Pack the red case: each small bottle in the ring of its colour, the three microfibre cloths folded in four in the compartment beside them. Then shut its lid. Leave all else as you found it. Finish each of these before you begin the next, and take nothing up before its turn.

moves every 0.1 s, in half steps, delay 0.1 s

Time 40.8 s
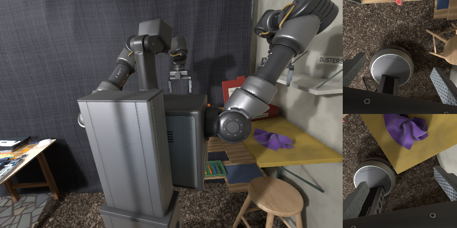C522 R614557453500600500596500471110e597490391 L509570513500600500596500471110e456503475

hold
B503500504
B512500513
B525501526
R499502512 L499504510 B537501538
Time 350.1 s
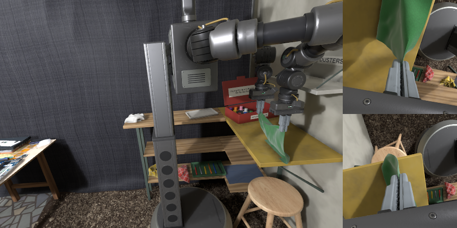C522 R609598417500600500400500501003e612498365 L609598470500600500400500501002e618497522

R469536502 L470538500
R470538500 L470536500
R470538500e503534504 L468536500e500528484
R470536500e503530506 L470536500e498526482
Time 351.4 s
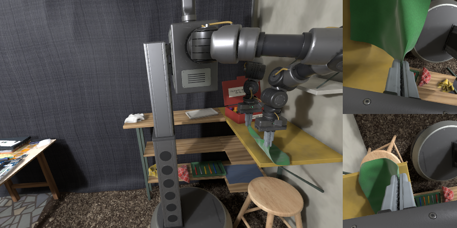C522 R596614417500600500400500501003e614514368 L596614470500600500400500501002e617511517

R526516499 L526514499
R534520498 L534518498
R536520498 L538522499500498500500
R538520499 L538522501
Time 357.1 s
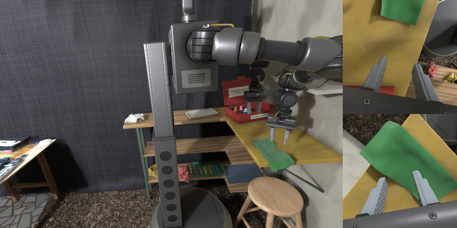C522 R617620434500600500422500562044e617521381 L610603489500600500400500500043e620507541

R494502534500534500500e508502533 L480472516
R496504534500534500500e508504537 L482472516
R495506542500534500500e505514539 L482472516
R494510546500534500500e503522541 L482474516500500500497
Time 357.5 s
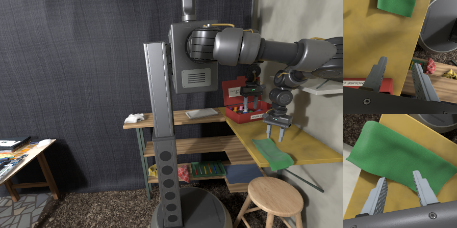C522 R616621441500600500439500579044e619522388 L607597492501600500400501501043e619502544

R496514548500534500500 L480474512
R498518546500534500500 L480474512500500502496
R498520546500534500500 L480472512
R500520546500532498500 L480472512
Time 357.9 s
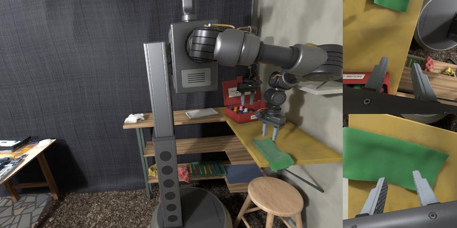C522 R616624451500600500460500592044e619527396 L603591495500600500400500501039e619498547

R498520548500532498500 L480474512500500500500e496470503
R498520548500534500500 L480474512e494460499
R498520548500534500500 L478472512e494460501
R499520544500534500500 L481472510500500500497
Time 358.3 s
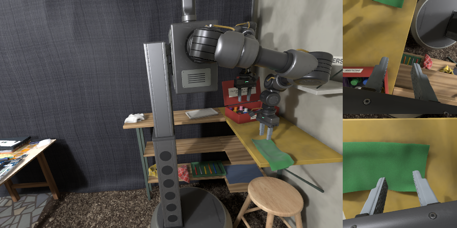C522 R615628461500600500483500599044e619532405 L599586497500600500400500501039e618491548

R498518536500526500500 L485480510
R499512526500520500500 L489486509
R500506514 L494492503
R502502504 L498496500
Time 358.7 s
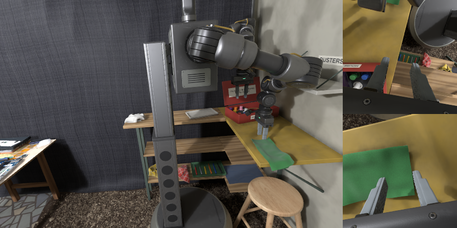C522 R615631467500600500501500600044e617536413 L596582499500600500400500501036e617487549

R500500500
hold
hold
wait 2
R500506500
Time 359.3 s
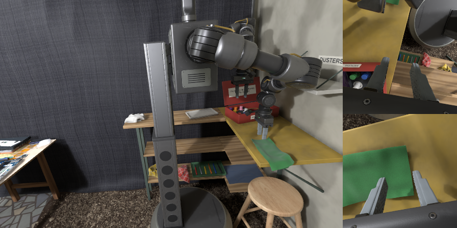C522 R615632468500600500501500600044e617536413 L596582499500600500400500501036e617486549

R500512500
R500520502
R500524502
R500526502
